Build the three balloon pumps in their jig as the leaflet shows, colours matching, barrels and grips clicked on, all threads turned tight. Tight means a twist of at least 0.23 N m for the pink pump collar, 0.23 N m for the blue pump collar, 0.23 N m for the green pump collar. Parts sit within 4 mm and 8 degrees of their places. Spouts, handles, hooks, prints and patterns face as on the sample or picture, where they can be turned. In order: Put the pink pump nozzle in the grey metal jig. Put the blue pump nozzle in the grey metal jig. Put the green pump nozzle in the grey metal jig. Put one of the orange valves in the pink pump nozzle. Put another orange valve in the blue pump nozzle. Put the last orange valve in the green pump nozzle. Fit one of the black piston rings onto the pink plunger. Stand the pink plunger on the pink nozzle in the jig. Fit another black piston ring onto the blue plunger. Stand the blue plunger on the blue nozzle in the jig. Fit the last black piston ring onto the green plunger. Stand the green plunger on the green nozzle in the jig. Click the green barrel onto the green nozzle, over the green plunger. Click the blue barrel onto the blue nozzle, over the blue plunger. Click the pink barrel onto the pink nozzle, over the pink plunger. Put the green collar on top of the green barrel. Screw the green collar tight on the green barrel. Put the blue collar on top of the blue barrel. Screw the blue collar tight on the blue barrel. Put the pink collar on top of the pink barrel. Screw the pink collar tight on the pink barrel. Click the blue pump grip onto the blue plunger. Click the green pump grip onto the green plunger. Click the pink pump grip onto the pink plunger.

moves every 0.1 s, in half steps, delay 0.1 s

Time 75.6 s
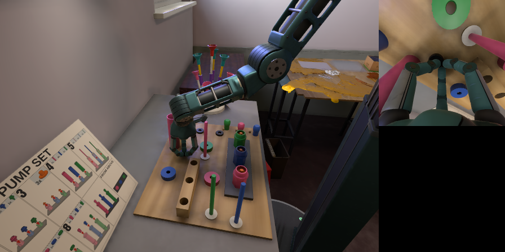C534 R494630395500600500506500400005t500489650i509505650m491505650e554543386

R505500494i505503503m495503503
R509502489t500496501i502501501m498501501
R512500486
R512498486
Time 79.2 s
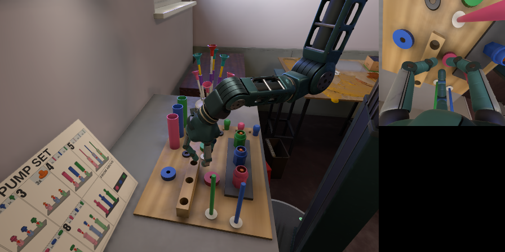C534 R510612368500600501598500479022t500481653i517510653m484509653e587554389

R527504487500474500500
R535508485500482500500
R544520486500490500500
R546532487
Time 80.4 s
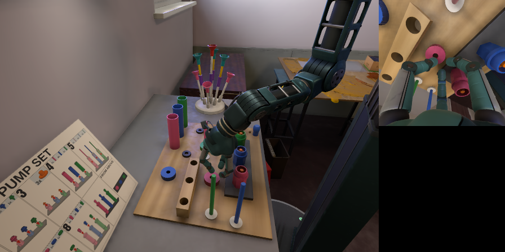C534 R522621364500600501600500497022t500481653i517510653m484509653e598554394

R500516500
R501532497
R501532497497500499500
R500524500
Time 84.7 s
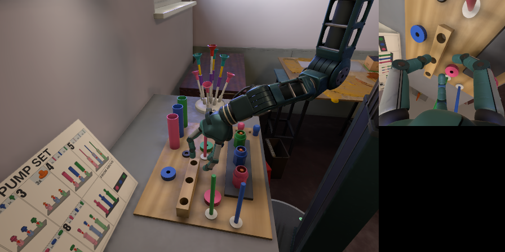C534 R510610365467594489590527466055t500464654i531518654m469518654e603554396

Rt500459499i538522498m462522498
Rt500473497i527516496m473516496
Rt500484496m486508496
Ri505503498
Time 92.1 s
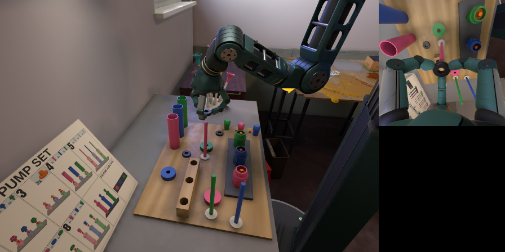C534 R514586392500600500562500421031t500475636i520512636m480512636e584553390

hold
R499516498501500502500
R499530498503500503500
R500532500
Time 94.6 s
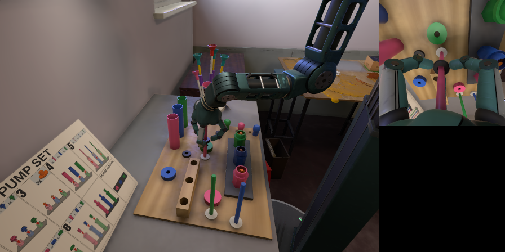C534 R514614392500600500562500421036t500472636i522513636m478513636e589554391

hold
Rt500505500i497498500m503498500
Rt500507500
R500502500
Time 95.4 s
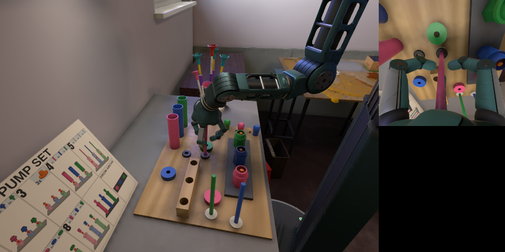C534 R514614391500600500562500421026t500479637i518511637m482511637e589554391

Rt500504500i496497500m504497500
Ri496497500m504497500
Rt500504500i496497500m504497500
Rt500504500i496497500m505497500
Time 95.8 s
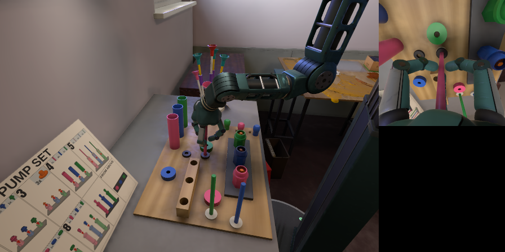C534 R514614391500600500562500421016t500483637i514508637m486508637e589554391

Rt500504500i496497500m505497500
Rt500505500i495497500m505497500
Rt500501499i498499499m501499499
Rt500503497i496497496m504498496
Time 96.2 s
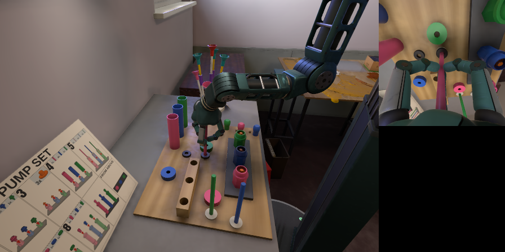C534 R514614392500600500562500421008t500487637i510506638m490506638e589554391

R502500499t500505495i492496493m507496493
R500488500500498500500t500506495i492495493m509495493
R502470499500496500500t500505496
R505448494500486500500t500505497m508496494
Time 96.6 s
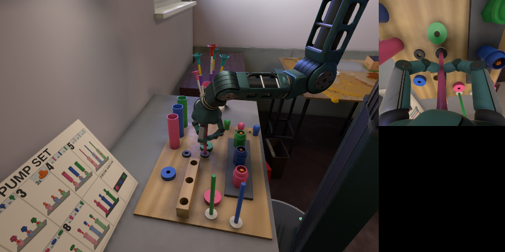C534 R514612391500600500563500422007t500487635i510506636m491505636e590554391

R510432486500476500500
R519432475499472498500
R528438462499470498500
R536448449500468500500
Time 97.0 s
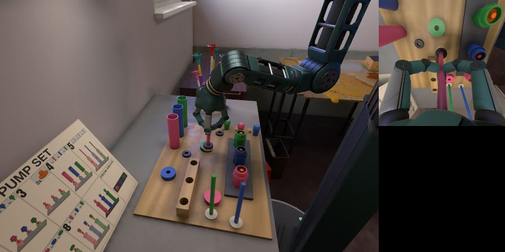C534 R517598387500600500575500434007t500487636i510506636m491505636e593554392

R543458438500466500500
R548472432499466498500
R551480429499468498500
R551488429499468498500
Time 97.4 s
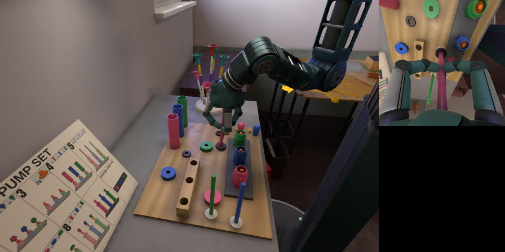C534 R527590374500600501589500455007t500487636i510506636m491505636e598554394

R549494430498468501500
R543498438497472499500
R535502451497478499500
R520508471499488498500
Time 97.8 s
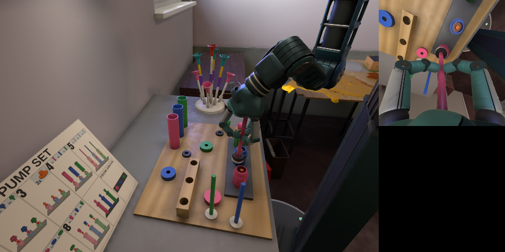C534 R538589359499600500597501478007t500487636i510506636m491505636e601554398

R508514487
R501510496498498501500
R500504500
hold
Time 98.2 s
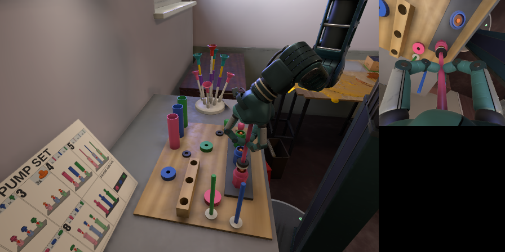C534 R539591357500600500598500480007t500487636i510506636m491505636e601554398

hold
hold
R497506499501500497500
R497512499503500495500
R498514501501500496500
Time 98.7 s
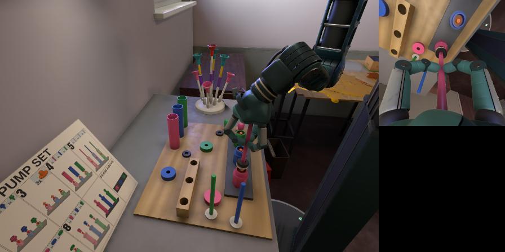C534 R539591357500600500598500480007t500487636i510506636m491505636e601554398

R498516501
R501514502
R501510502
R500506500
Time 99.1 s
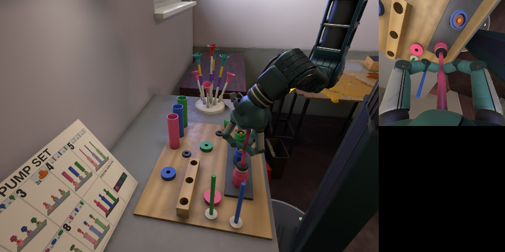C534 R539595358502600501598498480007t500487636i510506636m491505636e601554398

hold
R500504500
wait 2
Rt500503498i494496495m506497496
R500506500t500501500i498499499m502499499
Rt500499500i501500500m499500500
Rt500499500
Rt500498500i502501500m498501500
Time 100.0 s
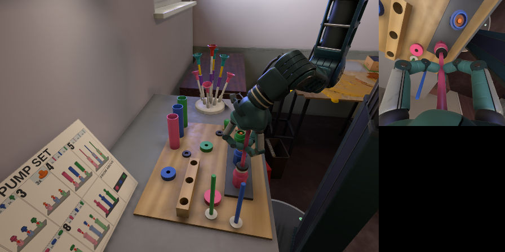C534 R539595358502600500598498480008t500486635i511506636m490506635e601554398

R500502500t500497500i502501500m498501500
R500486500t500494500i506504500m493504500
R500464500t500488501i511506501m489506501
R499434498t500485502i514508501m485509501
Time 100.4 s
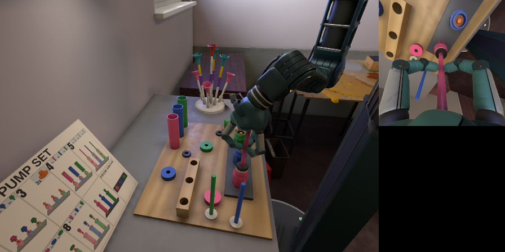C534 R539594358502600501598498480014t500483635i513507636m488507635e601554398

R500414500t500486504i514508504m486508504
R498408501m490506504
R495416504
R479440519
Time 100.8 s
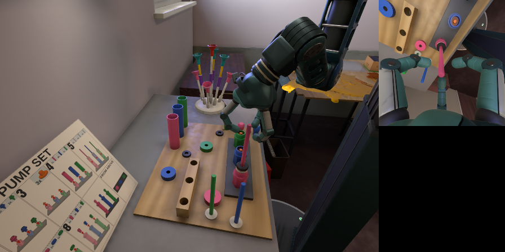C534 R539578358502600500598499480048t500467639i528516639m472516639e596554393

R461466537502502499500
R451488549502512499500
R447500550502522499500
R450504547503530501500
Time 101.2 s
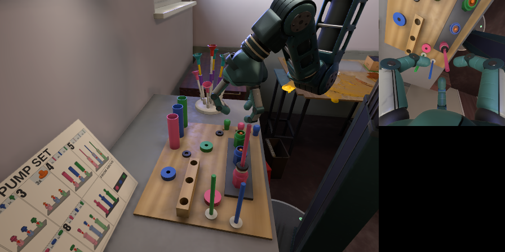C534 R530569366502600501597498474052t500466640i530517640m470517640e587554388

R456508541501534504500
R460512538502536506500
R461514535503538503500
R463516535503538503500
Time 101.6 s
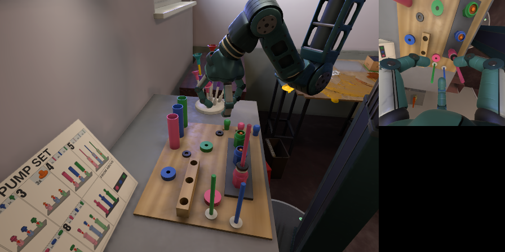C534 R520571375501600501587500450052t500466640i530517640m470517640e582553387

R463520535501538504500
R463524537501538504500
R465528534501536504500
R468532531501536504500
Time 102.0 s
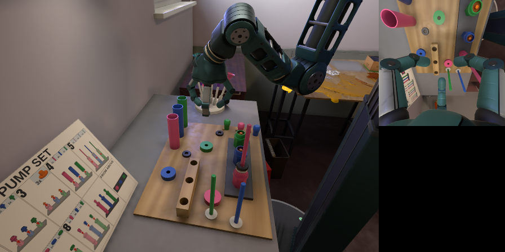C534 R513575381499600502571502430052t500466640i530517640m470517640e579552386

R469536529502538506500
R472540526501538504500
R474542525499536504500
R476544524499536504500
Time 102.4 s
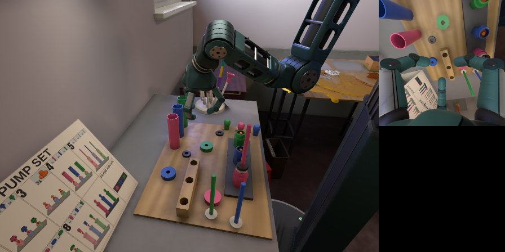C534 R506583387497600503549504413052t500466640i530517640m470517640e575551387

R479546521501538504500
R483548518501536504500
R483550514499534504500
R485556513499526504500
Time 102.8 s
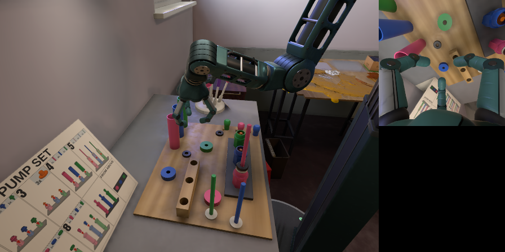C534 R501594392495600504520505402052t500466640i530517640m470517640e570550387

R486566515499518503500
R485584513
R487598512500502500500
R492600509
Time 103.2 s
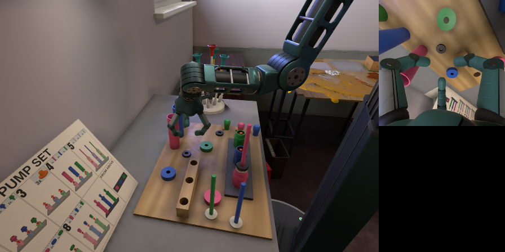C534 R497611395495600503509504400052t500466640i530517640m470517640e566549387

R495588504
R498564501501500502500
R500538500
R502518499
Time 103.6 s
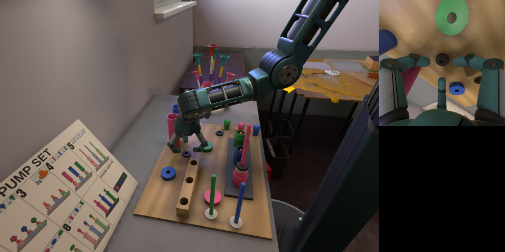C534 R496628396494600504508504400052t500466640i530517640m470517640e562547387

R502506499
hold
hold
R501512502t500506497i496498497m504498497
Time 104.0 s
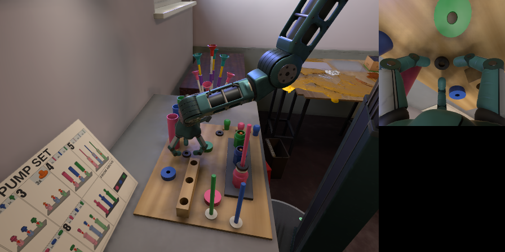C534 R496629396494600504509504400052t500466640i530517640m470517640e562547387

R501524502
R501526502m504498497
R501520502t500501499i497498499m503498499
R500510500i495497499m504497499
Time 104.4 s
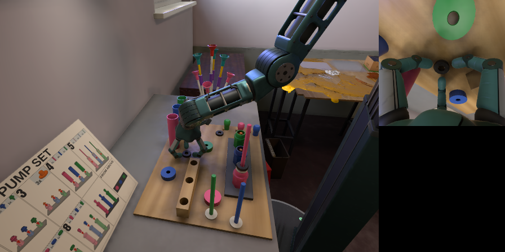C534 R496633396494600504509504400043t500471637i526515637m473515637e559546386

R500504500i495497500m505497500
Rt500501500m505497500
Rt500506500i496498500m504497500
Rt500505500i496498500m505497500
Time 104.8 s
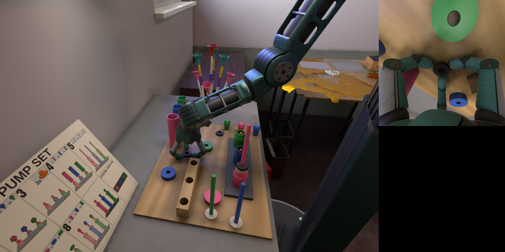C534 R497634396494600504509504400037t500471636i522513636m478513637e558546386

Rt500504500i496498500m505497500
Rt500500499i498499499m502499498
Rt500502498i495497497m504498496
R500500500m504498496
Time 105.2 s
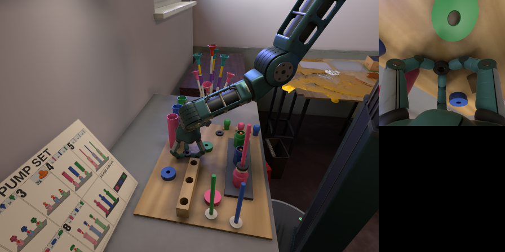C534 R496634396494600504509504400031t500474637i521512637m481511637e558546386

R500488500
R502472499i496498498
R511458494
R520452490499498498500m503498499
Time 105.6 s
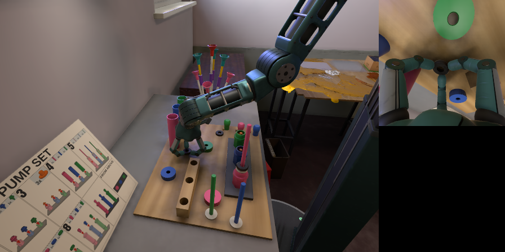C534 R497629396494600504509504400030t500474636i519511636m481511636e563548387

R529452480497492497500
R533456471496484495500
R521468462496482493500
R505480456496484493500
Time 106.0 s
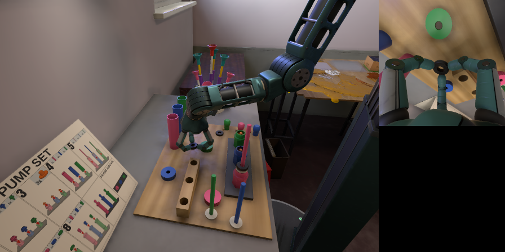C534 R503620391496600502517502401030t500474636i519511636m482511636e571550387

R484490457497490497500
R469496462499496498500
R468498470
R474500483
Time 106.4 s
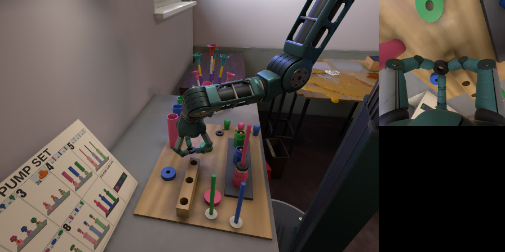C534 R499618382499600500523501403030t500474636i519511636m482511636e567549384

R487500492
hold
hold
R501500502
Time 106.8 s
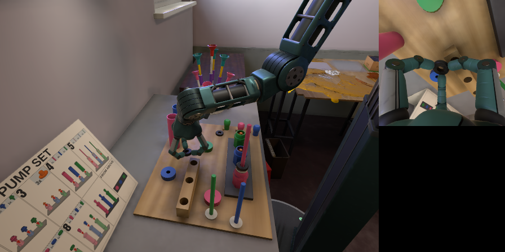C534 R497618381499600500523500403030t500474636i519511636m482511636e563547382

hold
Rt500502498i498498499
B496500500
B483500500
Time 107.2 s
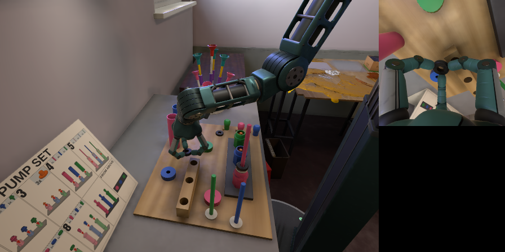C534 R497619381499600500523500403030t500474636i519511636m482511636e564547382

R502498499 B468500500
B459500500
B459500500
B469500500
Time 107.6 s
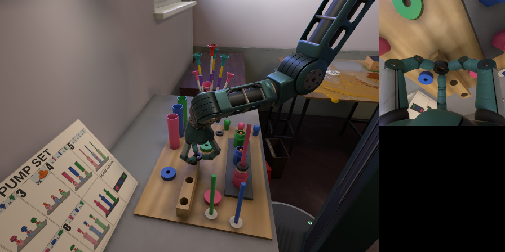C534 R509619374499600500523500403030t500474636i519511636m482511636e573547376

B485500500
hold
hold
hold
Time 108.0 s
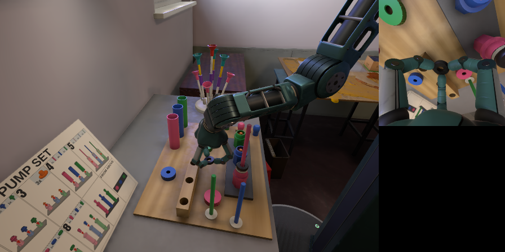C534 R514618370499600500523501403030t500474636i519511636m482511636e581547372

Ri498498499m502497498
Ri498498499m502497498
Ri499498499m502497498
Ri499498499m502497498
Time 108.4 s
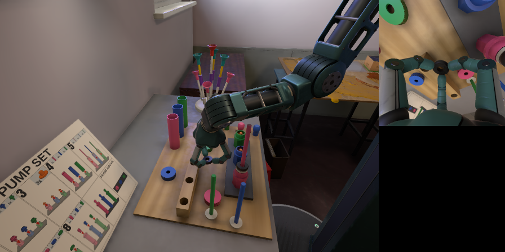C534 R514618370499600500523501403030t500474636i519511636m482511636e580547372

Ri499498499m502497498
Ri498497499m502497498
R500498500i498497499m502497498
R503484497i498497499m502497499
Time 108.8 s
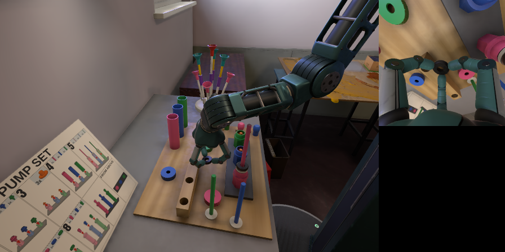C534 R514619371499600500523500403030t500474636i519511636m482511636e580547372

R503468495i499497499m502497498
R499446492i499497499m502497498
R496426487t500503499i499497499m502497498
R493416471500496500500i499497499m502497498
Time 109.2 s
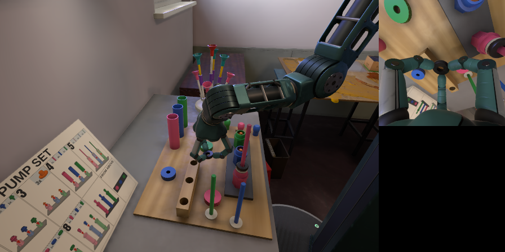C534 R514609369499600500523500403030t500474636i519511636m482511636e581548372

R492416456500490500500i499497499m502497498
R496426442500480500500i499497499m502497498
R500438433501470502500i499497499m502497498
R506452425501464502500i499497499m502497498
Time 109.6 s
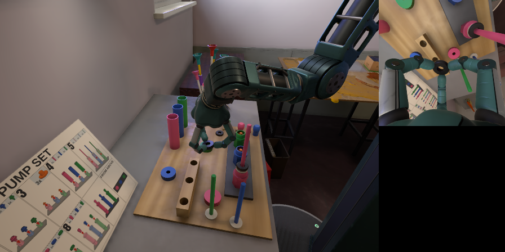C534 R513592359498600500533501406030t500474636i519511636m482511636e580547369

R513462422501464502500i499497499m502497498
R523474426501468502500t500503498i499497499m502497498
R528482430501470502500i499497499m502497499
R538490434501480502500i499497499m502497499
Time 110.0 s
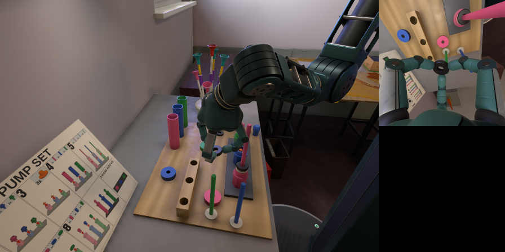C534 R517585342496600501556503417030t500474636i519511636m481511636e581546363

R545494437498490501500i499497499m502497498
R549498443i499497499m502497498
R549500451500500500500i499497499m502497498
R534506468i499497499m502497498
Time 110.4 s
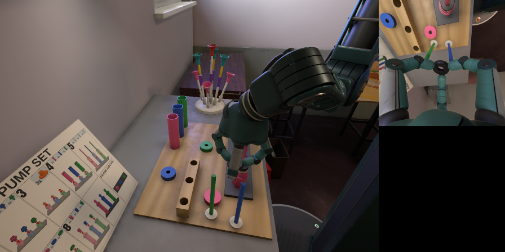C534 R528584328495600500562503422030t500475636i519511636m481511636e587547358

R515512487i499497499m502497498
R503510497i499497499m502497498
R500506500i499497499m502497498
Ri499497499m502497498
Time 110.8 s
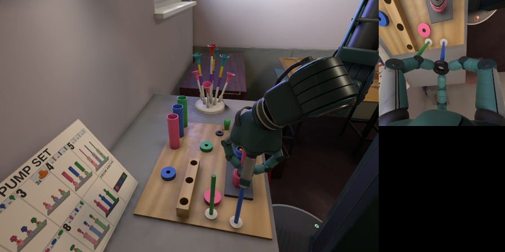C534 R530586326495600500562503421030t500475636i519511636m481511636e588547358

Ri499497499m502497498
Ri499497499m502497499
Ri499497499m502497499
Ri499497499m501497499
R502506499498500507500i499497499m502497498
